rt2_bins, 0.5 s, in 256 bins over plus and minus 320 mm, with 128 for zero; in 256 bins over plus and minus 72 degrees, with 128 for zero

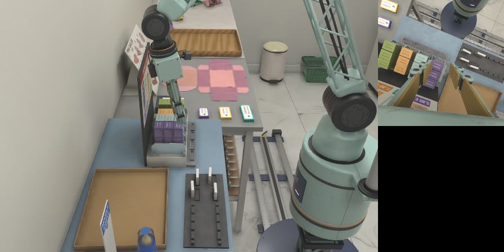R 603 -37 215, -19 -5 -98, -24 97 0, 55. Camera 556 1067 914, 1 -83 -56, -100 -1 0

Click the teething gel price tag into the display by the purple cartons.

0 120 150 119 130 122 220 175
